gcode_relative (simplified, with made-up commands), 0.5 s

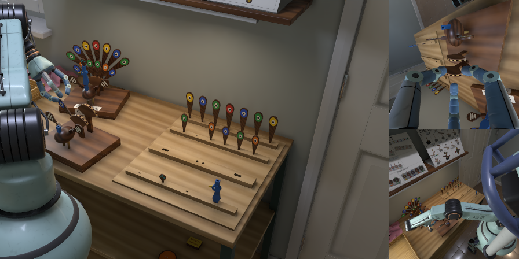R 429 318 185, -2 -70 -72, 65 54 -54, 35, tips 0 -25 146, 22 12 146, -23 13 146. Base. Camera -496 -694 919, 74 38 -56, 47 -88 3

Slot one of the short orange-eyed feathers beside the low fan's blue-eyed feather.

G91 G1 X33.7 Y-60.5 Z40.0 A3.1 B0.3 C0.6 S35.7
